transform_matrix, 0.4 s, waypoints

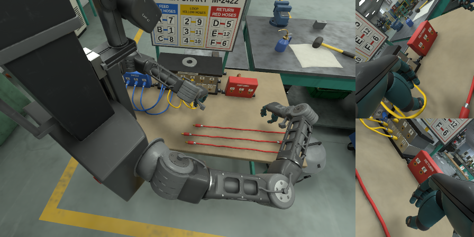R 633 -415 912, 15 2 -99, 53 84 10, 28, tips 15 25 124, 24 68 125, 7 68 125, -10 40 66. L 469 -88 965, 10 13 -99, -99 6 -9, 28, tips 16 -25 124, 24 -68 125, 6 -69 126, -10 -41 66. Base. Camera -70 -350 1652, 46 34 -82, 59 -81 0
right matrix: -0.833 0.532 0.155 0.633 0.540 0.841 0.017 -0.415 -0.121 0.098 -0.988 0.912; gripper: 0.028; thumb: 0.015 0.025 0.124; index: 0.024 0.068 0.125; middle: 0.007 0.068 0.125; ring: -0.010 0.040 0.066
left matrix: -0.049 -0.994 0.099 0.469 -0.989 0.062 0.132 -0.088 -0.137 -0.091 -0.986 0.965; gripper: 0.028; thumb: 0.016 -0.025 0.124; index: 0.024 -0.068 0.125; middle: 0.006 -0.069 0.126; ring: -0.010 -0.041 0.066
base: 0.000 0.000 0.000

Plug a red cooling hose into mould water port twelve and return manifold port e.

right matrix: -0.578 0.813 0.079 0.683 0.812 0.582 -0.042 -0.517 -0.080 0.039 -0.996 0.897; gripper: 0.029; thumb: 0.015 0.024 0.124; index: 0.024 0.069 0.126; middle: 0.006 0.068 0.126
left matrix: 0.399 -0.917 0.002 0.453 -0.913 -0.397 0.096 -0.117 -0.087 -0.040 -0.995 0.908; gripper: 0.029; thumb: 0.016 -0.024 0.125
